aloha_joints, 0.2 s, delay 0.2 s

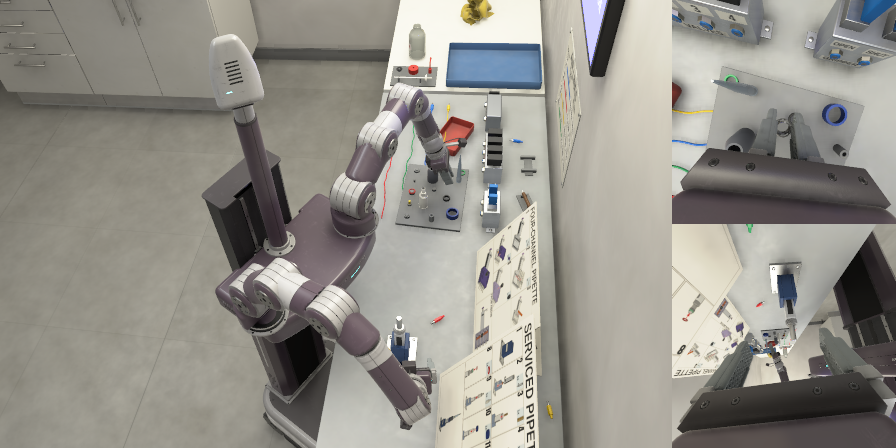R joints 0 42 23 76 -143 -78 29, 417 -55 252, -48 58 -66, -77 -64 -1, 94. L joints 98 61 9 85 48 24 69, 63 670 90, 28 17 -94, 52 -85 0, 22. Torso joints 793. Base. Camera 866 -647 1707, -47 44 -76, 76 64 -10
[1.706, 1.066, 0.163, 1.482, 0.840, 0.418, 1.208, 0.24, -0.006, 0.739, 0.399, 1.322, -2.501, -1.355, 0.510, 1.00, 0.793, 0.000, 0.000, 0.000]

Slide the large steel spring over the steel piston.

[1.634, 0.807, 0.357, 1.707, 1.021, 0.400, 0.766, 0.21, -0.007, 0.739, 0.399, 1.322, -2.501, -1.355, 0.510, 1.00, 0.793, 0.000, 0.000, 0.000]
